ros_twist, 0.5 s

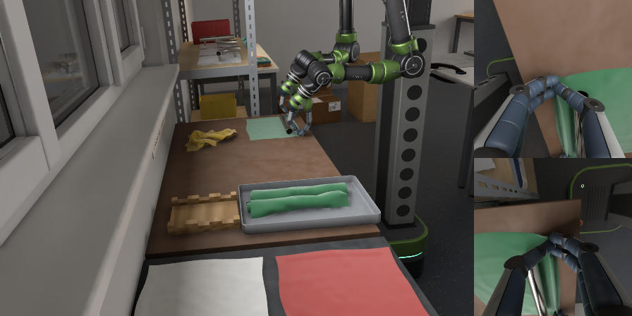R 369 -4 817, 0 1 -100, -100 -1 0, 0, tips 0 -6 145, 12 4 146, -12 3 147. L 372 234 816, 1 0 -100, 97 -25 1, 0, tips 0 7 144, 12 0 146, -12 -2 145. Base. Camera 670 1746 1370, -3 -92 -39, -100 6 -7

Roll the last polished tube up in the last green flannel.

right_twist: {linear: {x: 0.004, y: 0.000, z: 0.018}, angular: {x: 0.00, y: 0.00, z: 0.00}}
right_gripper: {position: 0.000}
right_thumb: {thumb_x: 0.000, thumb_y: 0.000, thumb_z: 0.002}
right_index: {index_x: 0.000, index_y: 0.000, index_z: 0.000}
right_middle: {middle_x: 0.000, middle_y: 0.000, middle_z: 0.000}
left_twist: {linear: {x: 0.004, y: -0.001, z: 0.018}, angular: {x: 0.00, y: 0.00, z: 0.00}}
left_gripper: {position: 0.000}
left_thumb: {thumb_x: 0.000, thumb_y: 0.000, thumb_z: 0.000}
left_index: {index_x: 0.000, index_y: 0.000, index_z: 0.000}
left_middle: {middle_x: 0.000, middle_y: 0.000, middle_z: 0.000}
cmd_vel: {linear: {x: 0.000, y: 0.000}, angular: {z: 0.000}}
